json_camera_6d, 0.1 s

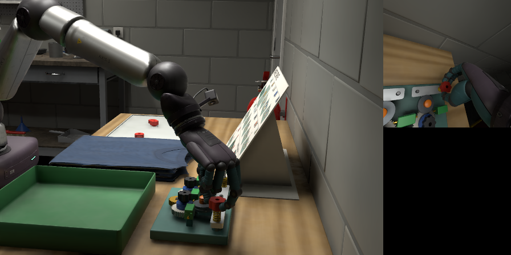R 47 133 853, -2 97 24, 76 17 -62, 21, tips 11 29 124, 25 64 125, 6 67 125, -10 42 56, -22 42 51. Base. Camera 412, 2 -97 -24
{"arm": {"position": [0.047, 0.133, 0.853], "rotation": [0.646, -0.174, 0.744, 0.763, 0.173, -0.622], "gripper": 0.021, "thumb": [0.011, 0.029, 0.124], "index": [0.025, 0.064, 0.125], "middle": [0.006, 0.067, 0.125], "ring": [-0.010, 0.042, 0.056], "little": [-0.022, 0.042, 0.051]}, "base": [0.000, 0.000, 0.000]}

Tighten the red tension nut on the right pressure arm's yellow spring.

{"arm": {"position": [0.048, 0.132, 0.852], "rotation": [0.811, -0.126, 0.571, 0.585, 0.202, -0.786], "gripper": 0.007, "thumb": [0.022, 0.051, 0.117], "index": [0.022, 0.052, 0.121], "middle": [0.006, 0.056, 0.121], "ring": [-0.011, 0.042, 0.056], "little": [-0.021, 0.041, 0.052]}, "base": [0.000, 0.000, 0.000]}
